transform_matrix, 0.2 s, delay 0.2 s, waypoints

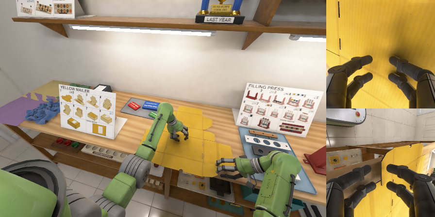R 440 -192 31, -1 72 -70, 0 70 72, 26, tips 18 -23 145, 18 18 145, -18 18 145, -18 -17 145. L 592 28 26, 9 -41 -91, -18 89 -42, 29, tips 18 22 146, 18 -22 146, -18 -22 146, -18 23 146. Base. Camera 112 20 682, 72 19 -66, 26 -97 0
right matrix: -1.000 -0.001 -0.007 0.440 -0.006 0.699 0.715 -0.192 0.004 0.715 -0.699 0.031; gripper: 0.026; thumb: 0.018 -0.023 0.145; index: 0.018 0.018 0.145; middle: -0.018 0.018 0.145; ring: -0.018 -0.017 0.145
left matrix: -0.980 -0.180 0.086 0.592 -0.200 0.888 -0.415 0.028 -0.001 -0.423 -0.906 0.026; gripper: 0.029; thumb: 0.018 0.022 0.146; index: 0.018 -0.022 0.146; middle: -0.018 -0.022 0.146; ring: -0.018 0.023 0.146
base: 0.000 0.000 0.000

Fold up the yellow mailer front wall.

right matrix: -1.000 -0.002 -0.004 0.439 -0.004 0.686 0.727 -0.165 0.001 0.727 -0.686 0.032; gripper: 0.030; thumb: 0.018 -0.023 0.147; index: 0.018 0.023 0.147; middle: -0.018 0.023 0.147; ring: -0.018 -0.023 0.147
left matrix: -0.981 -0.169 0.091 0.591 -0.191 0.888 -0.417 0.030 -0.011 -0.427 -0.904 0.016; gripper: 0.042; thumb: 0.018 0.034 0.149; index: 0.018 -0.023 0.146; middle: -0.018 -0.023 0.146; ring: -0.018 0.029 0.148
